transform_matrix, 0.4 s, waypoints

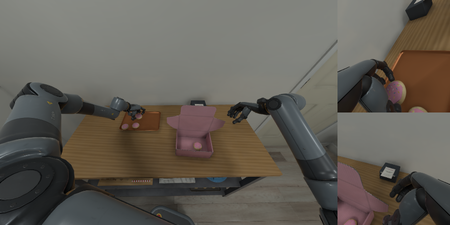R 620 -182 244, -23 42 -88, 96 26 -13, 40, tips 17 19 124, 26 75 125, 6 75 124, -15 75 121. L 620 423 60, 0 1 -100, -96 29 0, 30, tips 17 -15 109, 27 -77 109, 6 -45 63, -14 -43 57. Base. Head 18 45. Camera 128 25 692, 67 21 -71, 30 -95 0
right matrix: -0.174 0.957 -0.233 0.620 0.872 0.259 0.415 -0.182 0.458 -0.131 -0.879 0.244; gripper: 0.040; thumb: 0.017 0.019 0.124; index: 0.026 0.075 0.125; middle: 0.006 0.075 0.124; ring: -0.015 0.075 0.121
left matrix: -0.292 -0.956 -0.001 0.620 -0.956 0.292 0.009 0.423 -0.008 0.003 -1.000 0.060; gripper: 0.030; thumb: 0.017 -0.015 0.109; index: 0.027 -0.077 0.109; middle: 0.006 -0.045 0.063; ring: -0.014 -0.043 0.057
base: 0.000 0.000 0.000
head: 0.306 0.785

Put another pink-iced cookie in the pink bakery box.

right matrix: -0.174 0.957 -0.232 0.620 0.872 0.259 0.415 -0.182 0.457 -0.130 -0.880 0.244; thumb: 0.017 0.018 0.124; index: 0.026 0.076 0.125
left matrix: -0.311 -0.951 -0.004 0.543 -0.951 0.311 0.010 0.300 -0.008 0.007 -1.000 0.089; gripper: 0.015; thumb: 0.018 -0.020 0.108; index: 0.026 -0.072 0.108; middle: 0.006 -0.045 0.064; ring: -0.013 -0.043 0.056
